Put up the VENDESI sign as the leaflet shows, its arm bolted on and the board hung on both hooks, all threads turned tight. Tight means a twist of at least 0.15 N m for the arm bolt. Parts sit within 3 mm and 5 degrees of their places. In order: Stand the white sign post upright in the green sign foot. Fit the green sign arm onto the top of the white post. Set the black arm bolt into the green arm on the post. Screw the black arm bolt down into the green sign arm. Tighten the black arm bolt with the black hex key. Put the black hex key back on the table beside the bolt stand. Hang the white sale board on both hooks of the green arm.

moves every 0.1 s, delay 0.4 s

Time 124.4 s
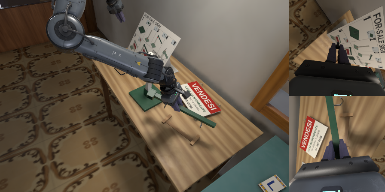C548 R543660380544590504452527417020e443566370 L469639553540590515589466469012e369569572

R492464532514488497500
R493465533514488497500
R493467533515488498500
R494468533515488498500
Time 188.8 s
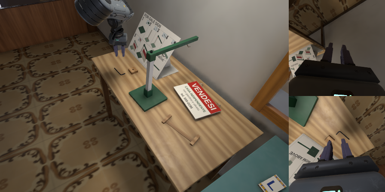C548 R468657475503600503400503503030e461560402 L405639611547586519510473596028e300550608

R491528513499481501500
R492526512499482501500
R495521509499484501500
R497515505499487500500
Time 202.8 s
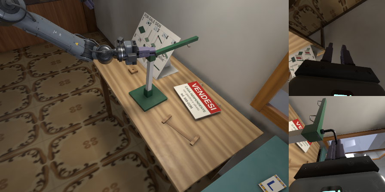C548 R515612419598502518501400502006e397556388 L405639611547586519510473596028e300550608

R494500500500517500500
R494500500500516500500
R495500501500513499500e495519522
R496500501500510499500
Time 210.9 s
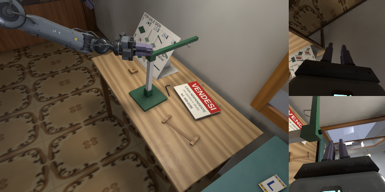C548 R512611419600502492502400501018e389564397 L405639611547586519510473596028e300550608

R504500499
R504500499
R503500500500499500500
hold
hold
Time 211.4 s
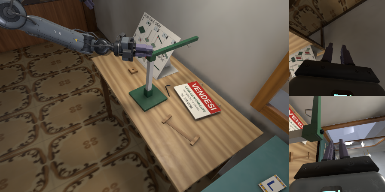C548 R512612419600502492502400501018e390565397 L405639611547586519510473596028e300550608

R500500500500500500486
hold
hold
hold
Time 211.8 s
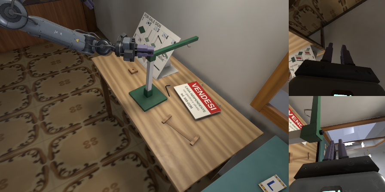C548 R513612419600502493502400501014e391565397 L405639611547586519510473596028e300550608

hold
R500499500
R500497500
R500494500
R500492500e502495495
hold
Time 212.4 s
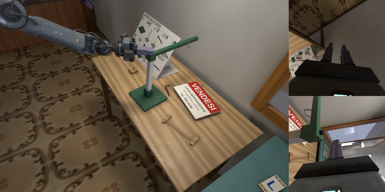C548 R513612419600502493502400501000e391565397 L405639611547586519510473596028e300550608

hold
hold
R498500500500500500518
R496500500
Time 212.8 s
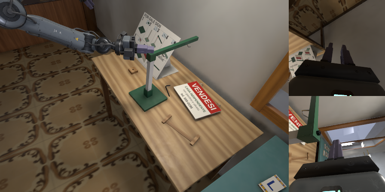C548 R513609419600502493502400501000e391563396 L405639611547586519510473596028e300550608

R497502500
R499505500
R500506500
R500506500
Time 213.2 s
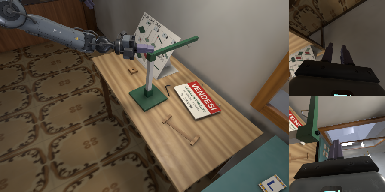C548 R513609419600502493502400501000e391563395 L405639611547586519510473596028e300550608

R500504500
hold
hold
R494495498499499499512
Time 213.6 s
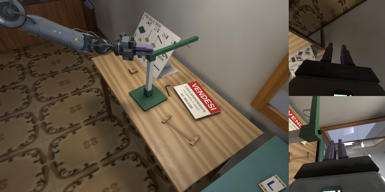C548 R512611419600502493502400501018e390564396 L405639611547586519510473596028e300550608

R486494496496497498500
R475508493492493496500
R467525492489490495500
R465533493487489495500
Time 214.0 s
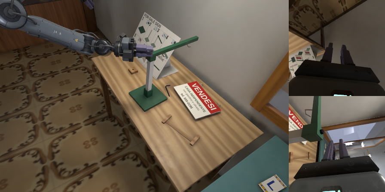C548 R512612419600502493502400501018e390564397 L405639611547586519510473596028e300550608

R468533494486489496500e501504503
R473530495486489496500e505506502
R476529496486489496500
R478527497485489497500
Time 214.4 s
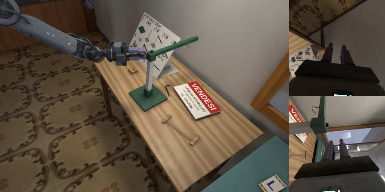C548 R502615417600497503497401512027e387561395 L405639611547586519510473596028e300550608

R479525498485489498500
R481523498485489498500
R482521498486489498500
R484520499486489499500
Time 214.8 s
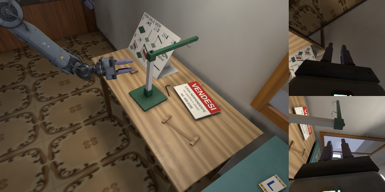C548 R489629415598494521487406532030e388564397 L405639611547586519510473596028e300550608

R485519499485489499500
R486518499485489499500
R486517500485489499500
R487516500485489499500
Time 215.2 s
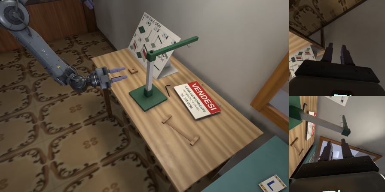C548 R480640414593498538478416549030e391566398 L405639611547586519510473596028e300550608

R487515499485489500500
R488515499486488500500
R488515499486488500500
R489513500486489500500
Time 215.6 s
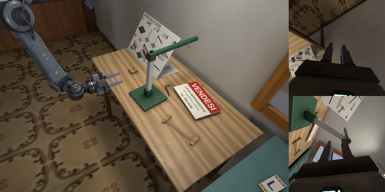C548 R474648414585508552468429563030e396566396 L405639611547586519510473596028e300550608

R489513499485489500500
R490513498485488500500
R490512499486488500500
R491511499486489500500
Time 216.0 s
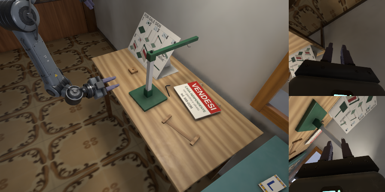C548 R468654414575521563456444570030e402563392 L405639611547586519510473596028e300550608

R490511499486488501500
R491510498486488501500
R492510498485488500500
R491510499485488501500
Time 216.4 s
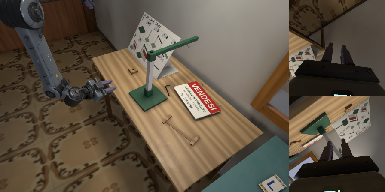C548 R464660414563536569443460572030e410558387 L405639611547586519510473596028e300550608

R491509498486488501500
R492509497486488500500
R492509498486488501500
R492508498487488501500
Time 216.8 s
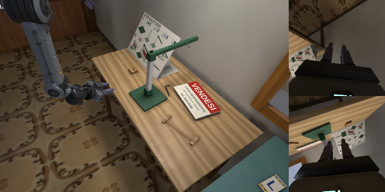C548 R460665413550552570431475568030e420551382 L405639611547586519510473596028e300550608

R493508497487487501500
R492508497486487501500
R493507498486488501500
R493507497486488501500
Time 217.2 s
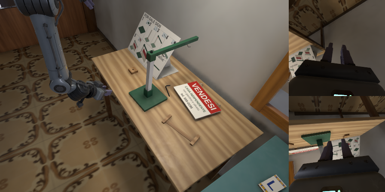C548 R456669413536567564420487558030e430545380 L405639611547586519510473596028e300550608

R494506497487487501500
R494506496487487501500
R495506497487488501500
R495505498489490501500
